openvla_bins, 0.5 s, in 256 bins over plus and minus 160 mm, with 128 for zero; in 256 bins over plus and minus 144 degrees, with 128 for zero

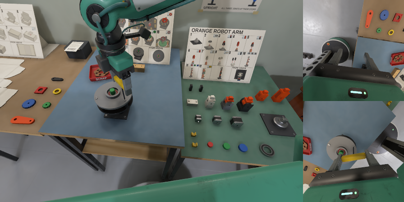R -97 -54 431, 0 63 78, 63 61 -49, 71. L -440 -4 328, 0 64 77, 13 -76 63, 70. Base. Camera 486, 0 -64 -77

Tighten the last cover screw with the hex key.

128 127 128 128 93 85 142 128 128 128 128 128 128 163 128 128 128
